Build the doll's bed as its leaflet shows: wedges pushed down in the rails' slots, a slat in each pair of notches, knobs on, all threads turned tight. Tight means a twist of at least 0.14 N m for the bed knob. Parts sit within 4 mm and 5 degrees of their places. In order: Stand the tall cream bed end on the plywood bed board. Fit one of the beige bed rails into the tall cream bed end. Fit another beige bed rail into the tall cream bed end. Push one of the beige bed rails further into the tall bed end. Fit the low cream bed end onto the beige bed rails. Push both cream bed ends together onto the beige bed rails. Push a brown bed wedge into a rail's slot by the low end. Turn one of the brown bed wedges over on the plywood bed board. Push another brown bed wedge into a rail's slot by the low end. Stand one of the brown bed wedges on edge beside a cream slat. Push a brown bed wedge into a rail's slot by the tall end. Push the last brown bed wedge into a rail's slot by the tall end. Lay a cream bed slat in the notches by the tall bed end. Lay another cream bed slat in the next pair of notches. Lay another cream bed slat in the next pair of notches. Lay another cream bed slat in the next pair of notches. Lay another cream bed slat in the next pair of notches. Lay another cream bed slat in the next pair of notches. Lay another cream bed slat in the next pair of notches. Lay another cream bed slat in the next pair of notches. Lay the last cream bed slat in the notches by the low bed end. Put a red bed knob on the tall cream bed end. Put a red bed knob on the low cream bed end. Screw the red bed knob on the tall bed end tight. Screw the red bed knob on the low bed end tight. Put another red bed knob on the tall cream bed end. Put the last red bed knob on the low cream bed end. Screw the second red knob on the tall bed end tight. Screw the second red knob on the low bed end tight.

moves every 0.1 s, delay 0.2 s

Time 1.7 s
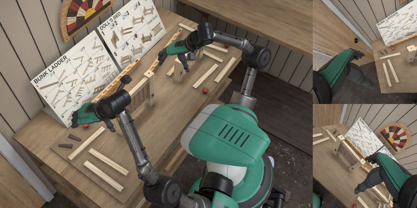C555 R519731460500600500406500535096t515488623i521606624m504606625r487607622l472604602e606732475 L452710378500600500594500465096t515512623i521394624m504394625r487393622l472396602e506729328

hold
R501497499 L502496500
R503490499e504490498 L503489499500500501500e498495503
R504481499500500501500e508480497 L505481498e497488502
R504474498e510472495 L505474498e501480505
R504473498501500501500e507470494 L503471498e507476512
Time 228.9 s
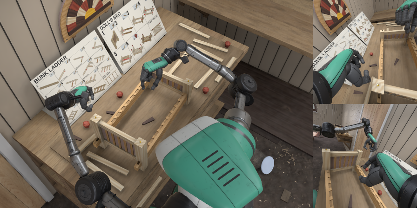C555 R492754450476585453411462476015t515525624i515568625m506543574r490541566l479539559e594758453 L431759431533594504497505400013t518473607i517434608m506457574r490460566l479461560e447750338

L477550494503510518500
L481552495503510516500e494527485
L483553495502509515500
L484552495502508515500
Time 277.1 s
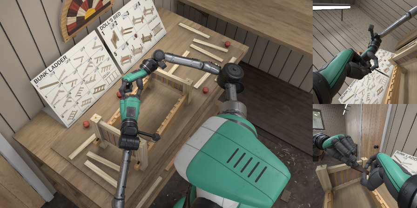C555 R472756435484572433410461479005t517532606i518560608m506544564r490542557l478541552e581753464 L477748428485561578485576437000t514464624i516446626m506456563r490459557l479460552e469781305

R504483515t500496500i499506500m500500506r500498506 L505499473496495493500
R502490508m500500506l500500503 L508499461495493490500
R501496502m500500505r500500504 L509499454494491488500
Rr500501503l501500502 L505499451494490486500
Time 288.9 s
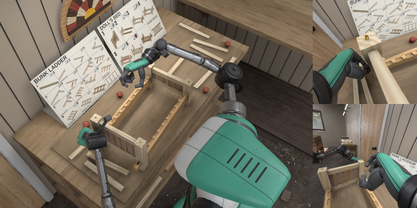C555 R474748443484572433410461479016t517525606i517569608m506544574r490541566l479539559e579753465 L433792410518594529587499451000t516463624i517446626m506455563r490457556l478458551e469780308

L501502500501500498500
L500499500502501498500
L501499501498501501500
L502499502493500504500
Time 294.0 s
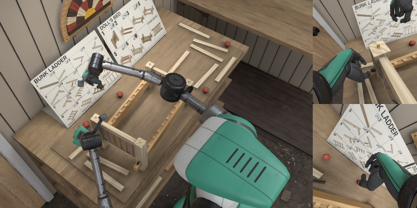C555 R429779470529596501420523556013t517527607i518567608m506544574r490540566l478539559e516742439 L431785407519593530587498451013t515473624i515433625m507456573r490459566l478460559e467778307

hold
hold
hold
hold
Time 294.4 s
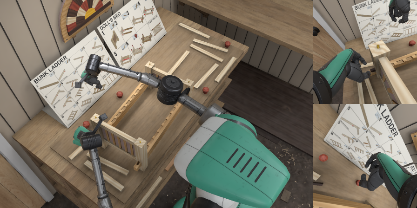C555 R428779471530595503421523557013t517527607i518567608m506544574r490540566l478539559e514742437 L431785407519593530587498451013t515473624i515433625m507456574r490460566l479461560e467778307

Rt500498504i498504506
Rt501490513i497515515
Rt500477517i497529516
Rt497467512i499533508
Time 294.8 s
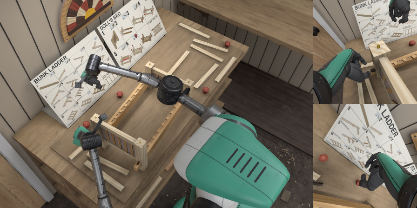C555 R428779471530595503421523557014t517527607i517568610m506544574r490540566l478539559e514742437 L431785407519593530587498451013t515473624i515433625m507456574r490460566l479461560e467778307

Rt499474505i501522501
Rt500482500
Rt499492499i500503499
Ri500501500
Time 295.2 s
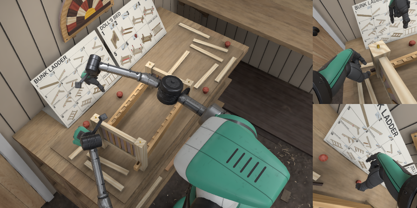C555 R428779471530595503421523557062t516496624i515603624m506544574r490540566l478539559e514742437 L431785407519593530587498451013t515473624i515433625m507456574r490460566l479461560e467778307

L500498500
L500489500
L500477500
L501469499
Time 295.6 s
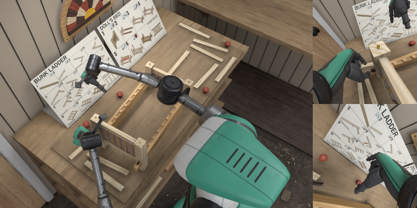C555 R428779471530595503421523557072t515488623i515606624m506544574r490540566l478539559e514742437 L431784407519593530587498451013t515473624i515433625m507456574r490460566l479461560e467777307

L501467499
L501469500
L501473500
L500477500
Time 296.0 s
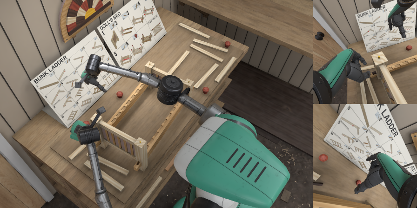C555 R428779471530595503421523557072t515488623i515606624m506544574r490540566l478539559e514742437 L431771407519593530587498451013t515473624i515433625m507456574r490460566l479461560e466772310

L500482500
L500490500
hold
hold
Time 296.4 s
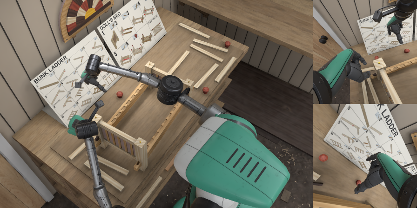C555 R428779471530595503421523557072t515488623i515606624m506544574r490540566l478539559e514742437 L431763407519593530587498451013t515473624i515433625m507456574r490460566l479461560e465766312

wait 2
R501496499 L501496500500500501500
R501487499500500501500e499498495 L502487500e507495506
R501478500e496492486 L502479499e513490511
R502475500e493482479 L502476499e515485511
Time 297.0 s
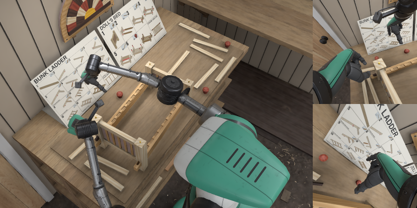C555 R428779471530595503421523557072t515488623i515606624m506544574r490540566l478539559e514742437 L431762407519593530587498451013t515473624i515433625m507456574r490460566l479461560e465765313

R502483499e492477476 L501482499500500500500e515487510
R499491500e492475475 L499489500e514491509
R498501500501500499500e494484482 L498499501e510499508
hold
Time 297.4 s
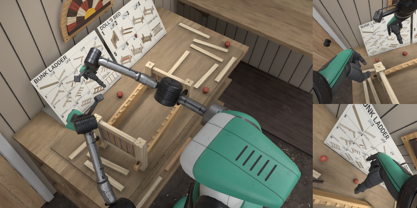C555 R429769471529596502421522557072t515488623i515606624m506544574r490540566l478539559e512735429 L431753407518593531587499451013t515473624i515433625m507456574r490460566l479461560e471760317

L499502501
R499498500500500500500 L500498501500500500500
R501497499
R502495498t500503501i500491502
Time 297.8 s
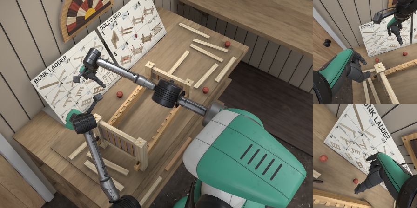C555 R428770471530595503421523557072t515488623i515606624m506544574r490540566l478539559e510731425 L431753407519593530587498451013t515473624i515433625m507456574r490460566l479461560e473760319

R506489495t500509501i500485502
R509483491t500511501i500484501
R514476487t500512500i500488500
R519466482t500511500i500489500
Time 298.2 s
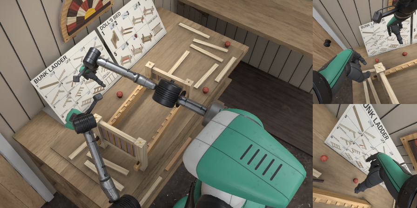C555 R429767470530595503421523557064t515491624i515598625m506544574r490540566l478539559e512734428 L431753407519593530587498451013t515473624i515433625m507456574r490460566l479461560e473759319

R523459478499499500500t500512500i500488500
R525457476497498500500t500513500i500488500
R525459476492497502500t500512500i500488500
R525462476486494504500t500511500i500488500
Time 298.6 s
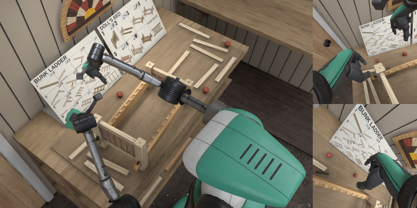C555 R436755463529596503421522557042t515506624i515582626m506544574r490540566l478539559e517740436 L431753407519593530587498451013t515473624i515433625m507456574r490460566l479461560e473759319

R523470479481491505500t500509500i500489500
R518481484477489507500t500509500i500494500e510502511
R512493489475488508500t500510500i500497500e513505514
R508502492474488508500t500502499i500495499e517508516
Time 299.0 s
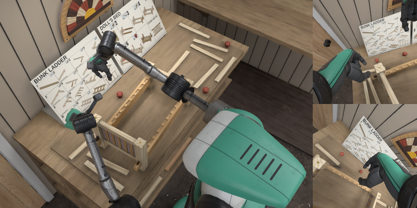C555 R447739452524596489415527546021t515520624i515567626m506544574r490540566l478539559e520740440 L431753407519593530587498451013t515473624i515433625m507456574r490460566l479461560e473759319

R505515495475489507500t500501500i500499500e519514516
R501530499477490507500t500501500e519522513
R496542503482492506500t500505499i500497499m500500499r500500499e514526507
R492549506488495504500t500502500i500501500m500500501r501500500
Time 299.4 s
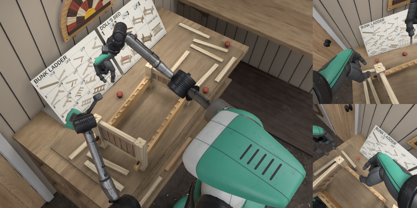C555 R450740447519589459406529520012t515526624i515562625m506544574r490540566l478539559e527744446 L431753407519593530587498451013t515473624i515433625m507456574r490460566l479461560e473759320

R490551508t500502500r500500501
R489551508m500500501r500500501
R489551509
R489551509
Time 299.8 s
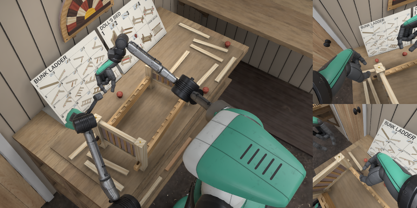C555 R447760449518581445404526507010t515529624i516563625m506543574r490540566l478539559e531754448 L431753407519593530587498451013t515473624i515433625m507456574r490460566l479461560e473759319

R489550509
R489550509
R491549506500500500500
R494546500
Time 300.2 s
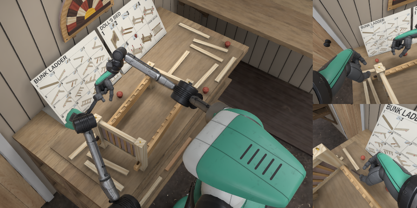C555 R442782453518581444404526506009t515529624i516564625m506544575r490540566l478539559e530760445 L431753407519593530587498451013t515473624i515433625m507456574r490460566l479461560e473759319

R499540493
R504532487
R506525484
R506519485
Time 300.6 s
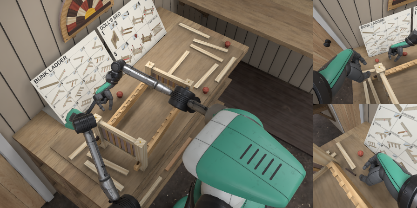C555 R440802453519581444404526506009t515529624i516564625m506544575r490540566l478539559e528764441 L431753407519593530587498451013t515473624i515433625m507456574r490460566l479461560e473759319

R504512489
R502505495
hold
hold
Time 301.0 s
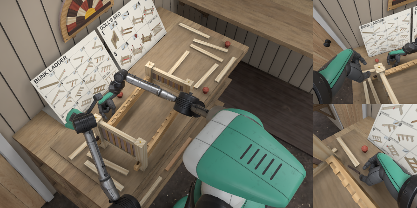C555 R442810447518581444404526507009t515529624i516564625m506544575r490540566l478539559e534773441 L431752407519593530587498451013t515473624i515433625m507456574r490460566l479461560e473759319

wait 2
R500501498
R499502497
R499504496
R500504496499500501500
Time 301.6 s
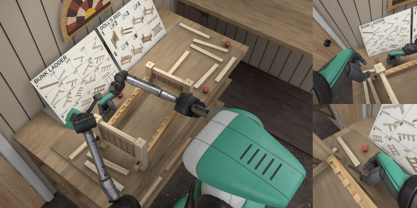C555 R442811447518581444404526506009t515529624i516564625m506544575r490540566l478539559e534773441 L431753407519593530587498451013t515473624i515433625m507456574r490460566l479461560e473759319

R500504496
R500504497
R500504497
R500504496
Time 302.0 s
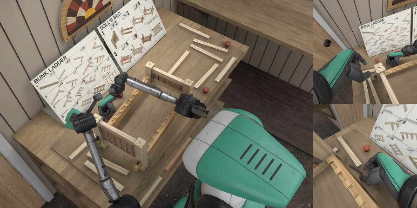C555 R442813445517581444403525506009t515529624i516564625m506544575r490540566l478539559e534774440 L431753407519593530587498451013t515473624i515433625m507456574r490460566l479461560e473759319

R499504496
R500504496
R500504496
R500504497
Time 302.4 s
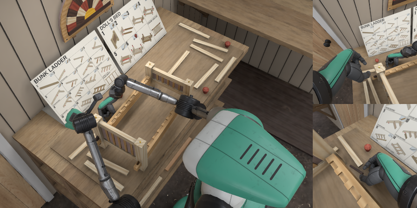C555 R441815444517581444403525506009t515529624i516564625m506544575r490540566l478539559e535776440 L431753407519593530587498451013t515473624i515433625m507456574r490460566l479461560e473759319

R500504497
R500503497
R500502497
R500502497
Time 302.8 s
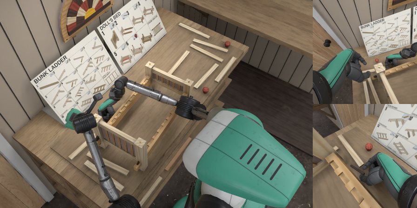C555 R441817442517581444403525506009t515529624i516564625m506544575r490540566l478539559e535777439 L431753407519593530587498451013t515473624i515433625m507456574r490460566l479461560e473759319

R500502498
hold
hold
Rt500505500i500496500
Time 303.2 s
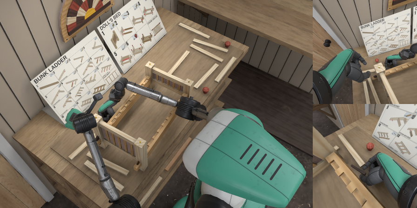C555 R441818441517581444403525506009t515529624i516563625m506544575r490540566l478539559e535777439 L431752407519593530587498451013t515473624i515433625m507456574r490460566l479461560e473759319

hold
Ri500495500
Rt500504500i500495500
Rt500504500
Rt500504500i501495500
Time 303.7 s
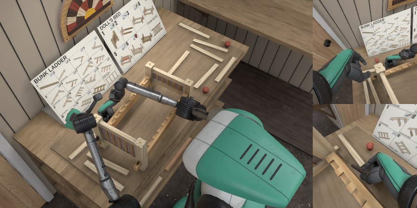C555 R441818441517581444403525506002t515534624i516559625m506543575r490540566l478539559e535777439 L431753407519593530587498451013t515473624i515433625m507456574r490460566l479461560e473759319

Rt500501499i500498499
Rt500505498i501494498m500500498r500500498
Rt501509497i502490496m500500497r500500497l501500497
Rt501511496i502490496m500500497
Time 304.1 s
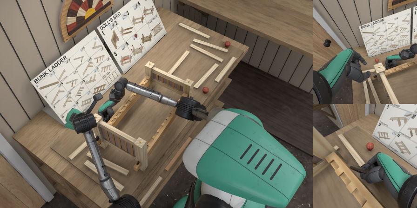C555 R441818441517581444403525506000t515536624i516556626m506544575r490540566l478539559e535777439 L431753407519593530587498451013t515473624i515433625m507456574r490460566l479461560e473759319

Rm500500497r500500497
Rt501510497i501490497m500500497r500500497l501501498
Rm500500497l501501498
Rm500500497r500500497l500500498
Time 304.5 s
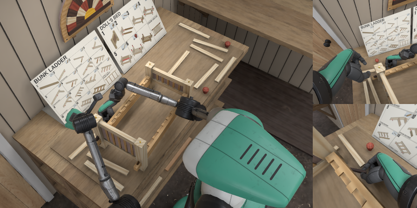C555 R441818441517581444403525506000t515537623i517555625m506544571r490540563l479539556e535777439 L431753407519593530587498451013t515473624i515433625m507456574r490460566l479461560e473759319

Rt502510497i502490496m500500497r500500497l500500498
hold
Rm500500497r500501497l500501498
hold
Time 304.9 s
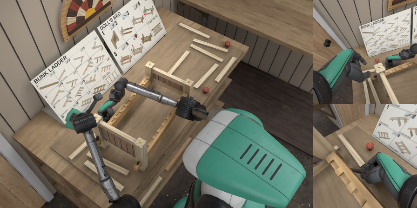C555 R441818441517581444403525506000t515537624i516555625m506544567r490540559l479540554e535777439 L431753407519593530587498451013t515473624i515433625m507456574r490460566l479461560e473759319

hold
Rm500501498r499501499l500501499
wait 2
R499497507m500500499r500501499l500500499
R498495514501501501500
R498495518501501502500
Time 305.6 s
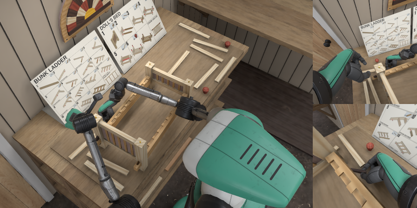C555 R441818441517581444403525506000t515537624i517555625m506545564r490542557l478542551e535777439 L431753407519593530587498451013t515473624i515433625m507456574r490460566l479461560e473759319

R499496518501501503500
R499497518502502504500
R499499518503503505500t503510497r500501500
R498499518503503507500
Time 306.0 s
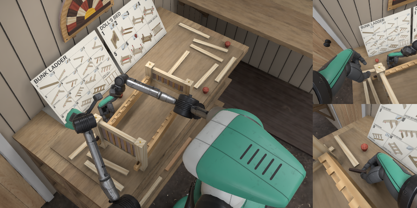C555 R440816448515582444403523507000t515537624i517555625m506545563r490542556l478542551e533774440 L431753407519593530587498451013t515473624i515433625m507456574r490460566l479461560e473759319

R497500518502503507500
R497501517502504507500
R497501516503504508500
R497501515503503507500
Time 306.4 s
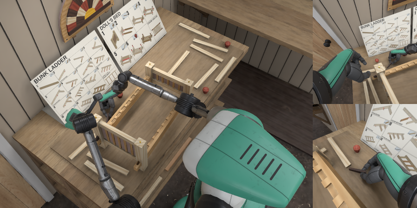C555 R439816456505584446402513512000t516537624i517555625m506545563r490543556l478542551e535774441 L431753407519593530587498451013t515473624i515433625m507456574r490460566l479461560e473759319

R498500513502503506500
R499499508
R500500503501501501500
hold
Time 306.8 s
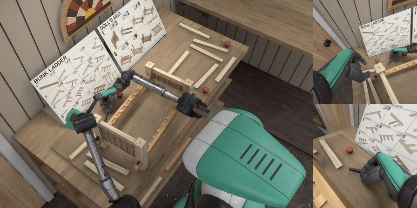C555 R437816462493586449402503517000t516537624i517555625m506545563r490543556l478542551e536775442 L431753407519593530587498451013t515473624i515433625m507456574r490460566l479461560e473759319

hold
hold
R500501500
R500502499
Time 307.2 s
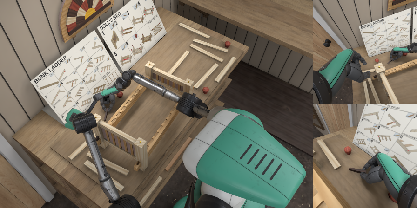C555 R437817463492586450402502518000t516537624i517555625m506545563r490543556l478542551e537775442 L431753407519593530587498451013t515473624i515433625m507456574r490460566l479461560e473759319

R500502499
R500502500
R500501500
hold
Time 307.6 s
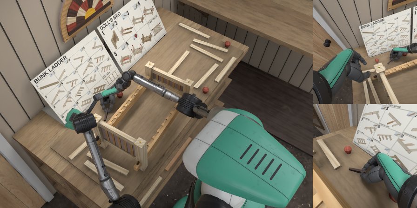C555 R437818463492586450402502518000t516537624i517555625m506545563r490543556l478542551e537775441 L431753407519593530587498451013t515473624i515433625m507456574r490460566l479461560e473759319

hold
Rt501505498i500495498
Rt499500500i500499500
Rt500499500i500501500
Rt500498500i500502500
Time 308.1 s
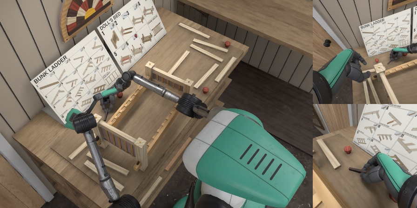C555 R437818463492586450402502518000t516537624i517555625m506545563r490543556l478542551e536775441 L431753407519593530587498451013t515473624i515433625m507456574r490460566l479461560e473759319

Rt501498500i500502500
Rt501497500i500503500
Ri500504500m500500501
Ri499504500m500500502r500500503l500499501
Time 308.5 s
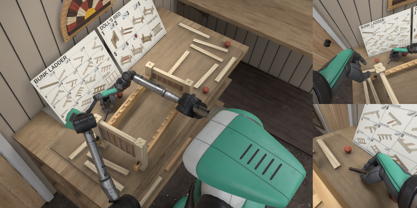C555 R437818463492586450402502518002t515535624i516557625m506545563r490543556l478542551e536775441 L431753407519593530587498451013t515473624i515433625m507456574r490460566l479461560e473759319

Rt499498500i499503500m500499507r500499504l501498505
Rm500499505r500498507l501499504
Rm500497505r500499504l501499506
Rm500499504r500500503
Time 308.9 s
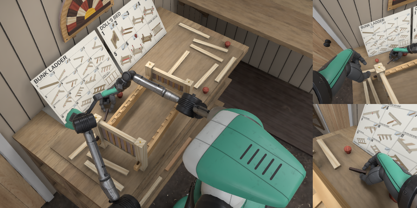C555 R437818463492586450402502518006t516532624i516562625m506544565r490543558l478540552e536775441 L431753407519593530587498451013t515473624i515433625m507456574r490460566l479461560e473759319

R500499498503500500500r500500502l500499504
R499499495508500499500m500500502r500500502l500500502
R499500492512499498500m500501502
R499499490516499497500r500499501
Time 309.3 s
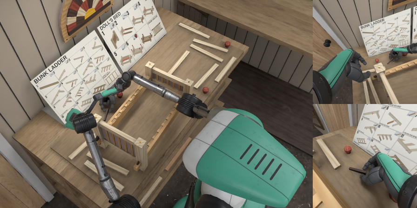C555 R437818463492587452402502518006t515531624i516563625m507542572r490542563l479539558e537776441 L431753407519593530587498451013t515473624i515433625m507456574r490460566l479461560e473759319

R498499488518499497500r500499501
R498499487519499498500m500501501
R498500487519499497500r500499501
R498500487518499497500
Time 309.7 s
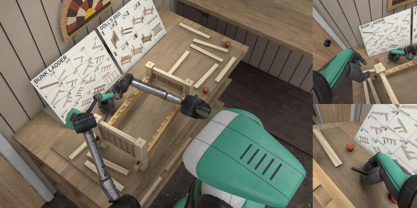C555 R436818460496596472402501518007t515531624i516562625m507543573r490541565l478539559e541779442 L431753407519593530587498451013t515473624i515433625m507456574r490460566l479461560e473759319

R498500489517500498500
R499501491514500498500
R499500493510499498500
R499500496506499499500
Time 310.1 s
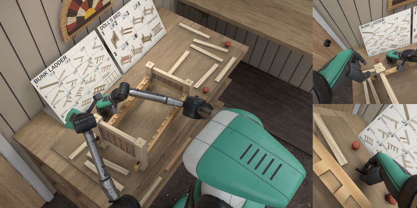C555 R436818456499600499401499517007t515531624i516562625m507544574r490540566l478539559e543780442 L431753407519593530587498451013t515473624i515433625m507456574r490460566l479461560e473759319

R499500498503500500500
R500500499i500501500
hold
hold
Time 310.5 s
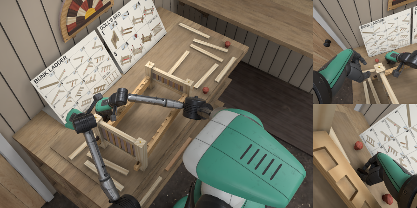C555 R435818454500600510401499517007t515531624i516562625m507544574r490540566l478539559e543781441 L431753407519593530587498451013t515473624i515433625m507456574r490460566l479461560e473759319

Ri499501500
hold
Rt500499501
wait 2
Rt500505500i500496500
R500501500t500506500
Ri500495500
Rt500506499i500495500
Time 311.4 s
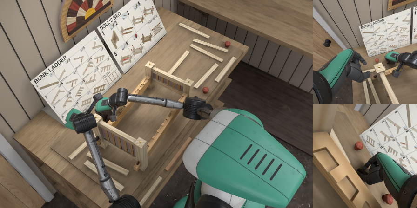C555 R435818454501600510401499517007t515532625i515563625m507544574r490540566l478539559e543781441 L431752407519593530587498451013t515473624i515433625m507456574r490460566l479461560e473759319

Rt500506499i500495500
Rt501506500i501495500
Rt501503499i501497499
Rt501507497i501493497m500500498r500501498l501500499
